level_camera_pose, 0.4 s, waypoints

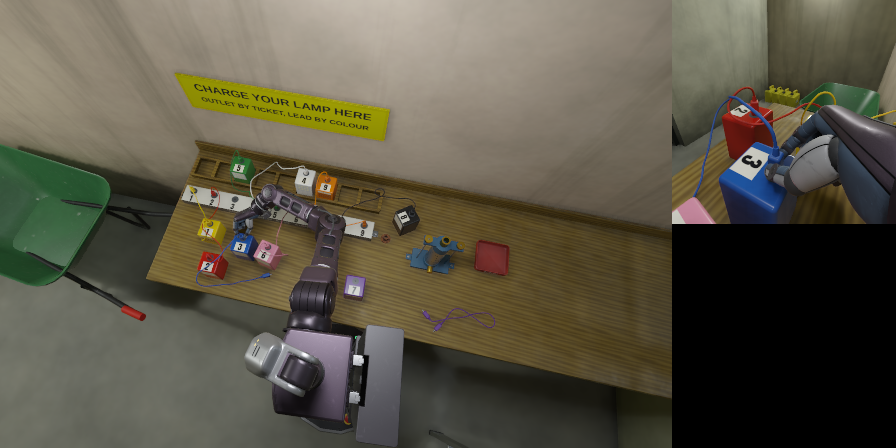R -356 1264 463, -16 75 -64, -99 -14 8, 1, tips 16 30 103, 13 50 105, 5 38 53, -9 36 47, -18 35 43. Base. Camera 1387, -1 93 37, 100 1 0
R411816366484575436401486508001t500500500i500500500m500500500r500500500l500500500 B500500500

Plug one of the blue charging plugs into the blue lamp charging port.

R412819366485576436401486508000t500523490i505474488m500499500l501499500 B499500500
